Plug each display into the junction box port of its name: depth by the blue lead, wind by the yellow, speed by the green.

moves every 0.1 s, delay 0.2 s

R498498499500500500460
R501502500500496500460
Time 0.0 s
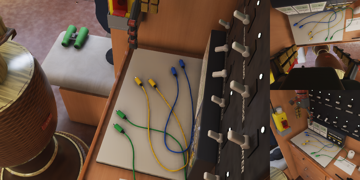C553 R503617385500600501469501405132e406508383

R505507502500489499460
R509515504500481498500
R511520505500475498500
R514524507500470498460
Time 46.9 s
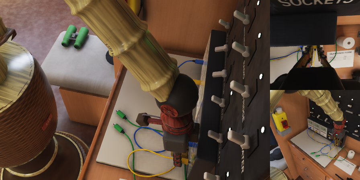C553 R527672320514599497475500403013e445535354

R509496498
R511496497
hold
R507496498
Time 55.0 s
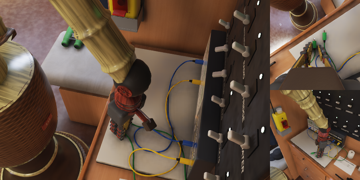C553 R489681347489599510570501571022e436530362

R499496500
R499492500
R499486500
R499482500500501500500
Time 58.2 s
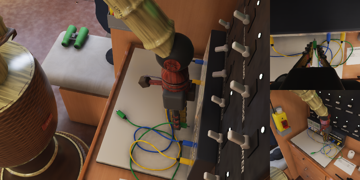C553 R529672348515599496475500403013e445532368

hold
hold
R500498499
R501499498
R503499497
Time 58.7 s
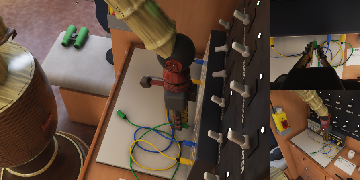C553 R530672348515599496475500403013e445532367

R504498498
R504497498
R504498498
R504499498
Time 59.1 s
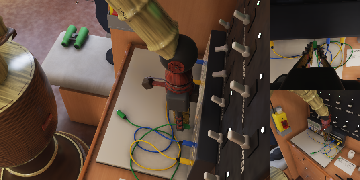C553 R532672347515599496475500403013e446533367

R504498498
R505497497
R507497497
R508497497
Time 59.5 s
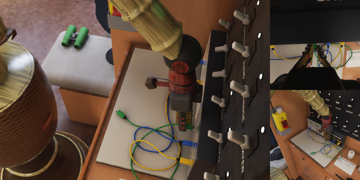C553 R533672347514599496475500403013e447534367

R509497497
R510497496
R511497496
R509496496
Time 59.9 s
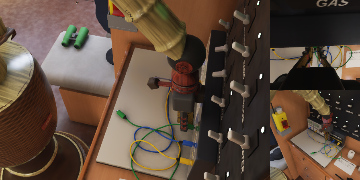C553 R534672346513599497475500403013e449535366

R509496496499500497500
hold
hold
R508496497
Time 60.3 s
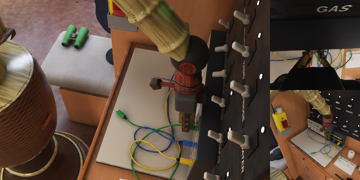C553 R535672346512599497475500403013e450536366

R506496497
R502497498
R499497499
R497497500
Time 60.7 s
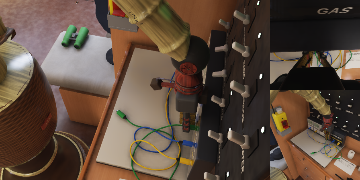C553 R536672346513599497476500403013e450536366

R496497500
hold
hold
R496497499500500500512
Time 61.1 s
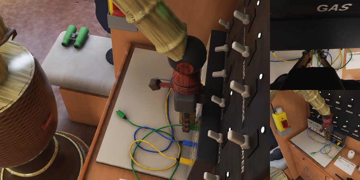C553 R536673346515599496475500403013e448535366

hold
hold
hold
R499498500
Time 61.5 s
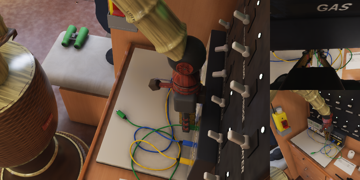C553 R535673346515599496476500403014e448534367

hold
R500497500
R497493500
R495487500
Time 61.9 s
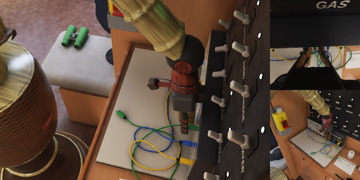C553 R535672346515599496475500403026e448534367

R492483501
R490482501500496500500
R487484502500490500500
R485487503500482500500
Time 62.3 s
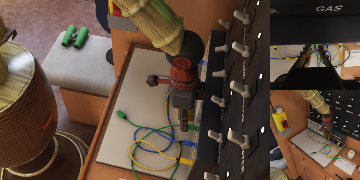C553 R534668346515599496475500403025e445532367

R483490503501476500500
R481492503501471501500
R480493503500467501500
R478496505500463501500
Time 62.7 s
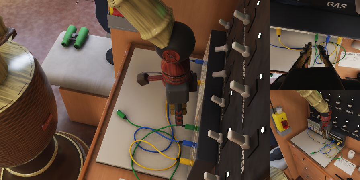C553 R528663348516599500499500400026e439527368

R477497505500462500500
R476499505500461501500
R476499505500461501500
R476501505501461501500
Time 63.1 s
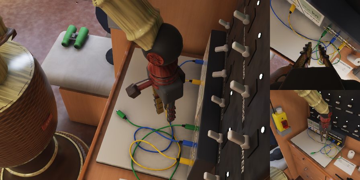C553 R519662350514599507548500412026e434525367

R476502505501461501500
R476503505500461501500
R476504505500461500500
R477504505500461500500
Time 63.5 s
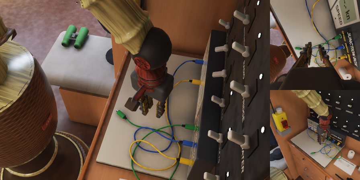C553 R510663353507599513587500451026e431524366

R477505504500461500500
R479507504500461501500
R481508504500463501500
R484509504500465500500
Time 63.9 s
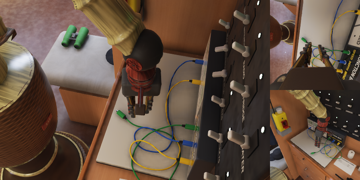C553 R501665355499599514600500506025e429524367

R485510504501468500500
R486510504501473500500
R489509503500478500500
R491508503500485500500
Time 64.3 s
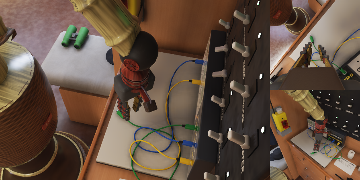C553 R494669357492599512584500554025e430525368

R493507503
R496504502
R498501501
hold
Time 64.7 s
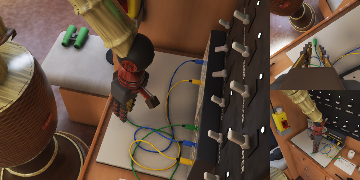C553 R491674359489599510570500572026e432526369

hold
R499499499
hold
hold
R498502501
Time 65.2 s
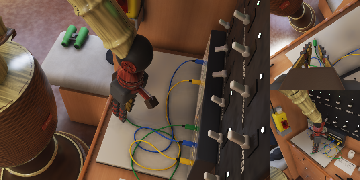C553 R490674359489599510570500571026e432526369

R497505502
R497509502
R498510500
R499510500
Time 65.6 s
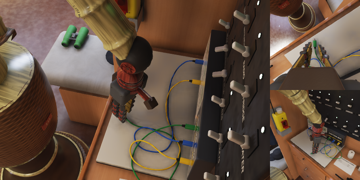C553 R490676360489599510570500571026e433527369

R499508499500500500474
R498505500
R498502499
hold
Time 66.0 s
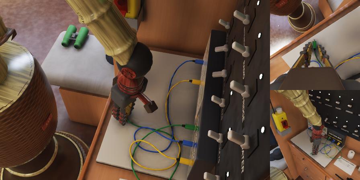C553 R490681360489599510570500571026e436529368

R499501500
hold
hold
R500496500
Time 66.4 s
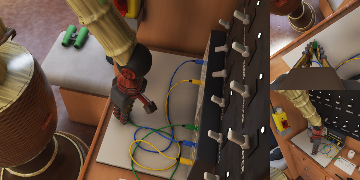C553 R490681360489599510570501571014e436530368

R499492500
R499486500
R499482499500501499500
R502479500500507499500
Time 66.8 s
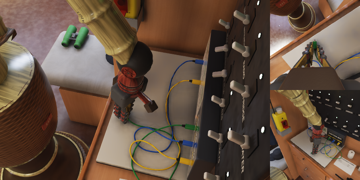C553 R490679360489599510570500571013e435529368

R505479501500515500500
R509479502499522501500
R513479503499527500500
R515482504500531500500
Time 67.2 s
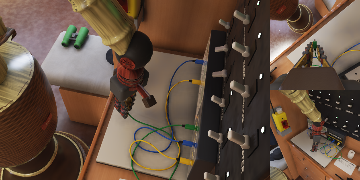C553 R492671360491599511580500560013e431525369

R516485504500535500500
R518488504500537500500
R520491504500538499500
R520493504500539499500
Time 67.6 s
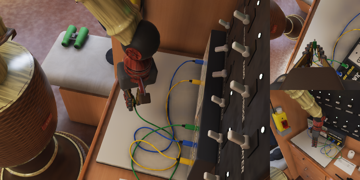C553 R499665362496599513598501518013e429523370

R521495505500539500500
R522497505500539499500
R523500505500539499500
R522501505500539499500
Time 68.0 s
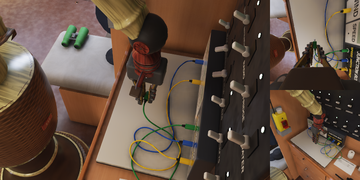C553 R507663364503599513595501469013e430523371

R522502505500539499500
R522503504500539499500
R521504503500539499500
R520505504500538498500
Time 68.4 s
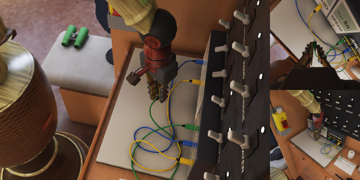C553 R518664366510599509558501419013e434525373

R518507503500536498500
R516508502500533498500
R515509501500530499500
R513509500500525499500
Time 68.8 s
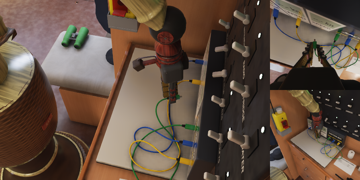C553 R527667368514599502509500400013e439527375

R511508500499519499500
R509505499499511499500
R508501498
R506499497
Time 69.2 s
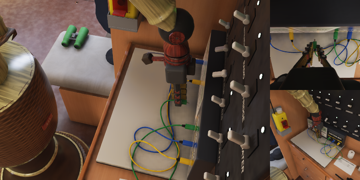C553 R532672368515599496476500403013e445531377

R504499497
R502498498
hold
R499498500
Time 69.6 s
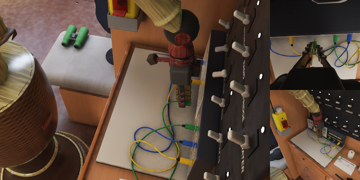C553 R535672367515599496475500403013e447533377

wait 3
R500498499
R501498498
R503498498
R504498498
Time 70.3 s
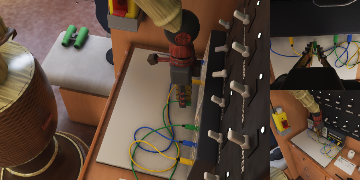C553 R536672367515599496475500403013e448533377

R504498498
R504498498
R504498498
R504497498
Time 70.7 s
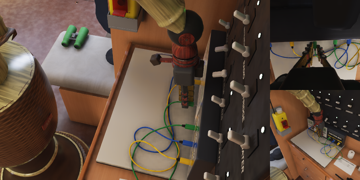C553 R538672366515599496475500403013e449534376

R505497498
R506497498
R507496497
R508496497
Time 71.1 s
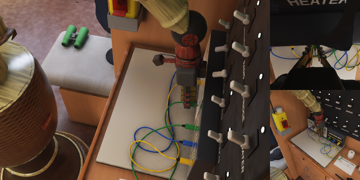C553 R539672366514599496475500403013e450535376

R510497497500500498500
R511497496
R509497497
hold
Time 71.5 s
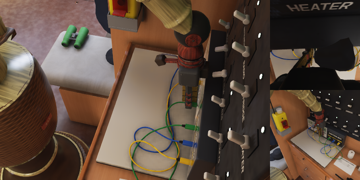C553 R540672366513599496475500403013e452536376

hold
R505497498
R501498499
R499498500
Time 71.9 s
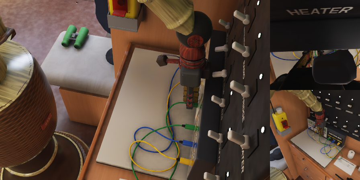C553 R541672366513599497475500403013e453537375

R497498500
hold
hold
R497498500500500500512
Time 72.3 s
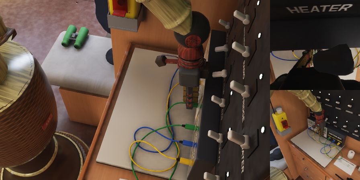C553 R541672366515599496475500403013e451536376

hold
hold
hold
hold
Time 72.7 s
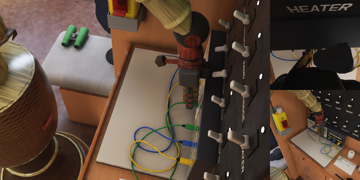C553 R541672366515599496475500403013e451535376

hold
R499498499
R498495499
R497490499
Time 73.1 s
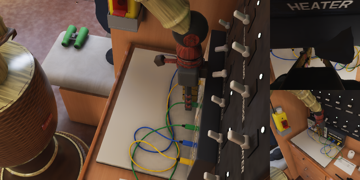C553 R540672366515599496475500403026e450535376

R494485500
R491481501500500499524
R486476503
R480473503500500500540
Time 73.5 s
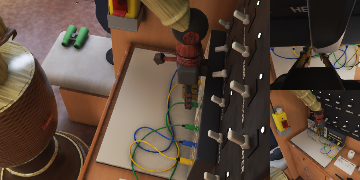C553 R539670366515599496475500403026e449533376

R476470503500500500540
R473469503500500501540
R471468504500500501540
R470468504500500501540
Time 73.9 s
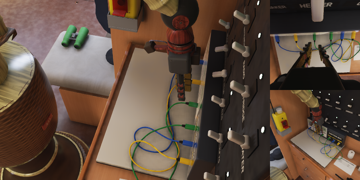C553 R532659367516599496475500403027e439526377

R471470503500500501540
R474473503500500501535
R478478502
R483483502
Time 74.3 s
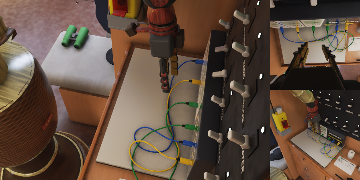C553 R520647369516599496475500403059e424518379

R490490501
R495495500
hold
hold
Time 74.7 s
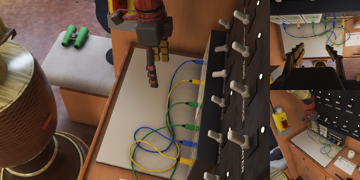C553 R513640371515599496475500403085e416514380

hold
hold
hold
hold
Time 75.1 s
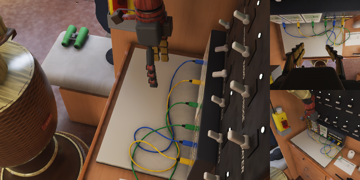C553 R513640371515599496475499403085e416514380

hold
hold
hold
hold
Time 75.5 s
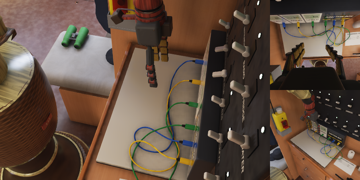C553 R513640371515599496475499403085e416514380

hold
hold
hold
hold
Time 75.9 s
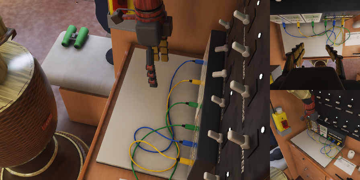C553 R513640371515599496475499403085e416514380

done
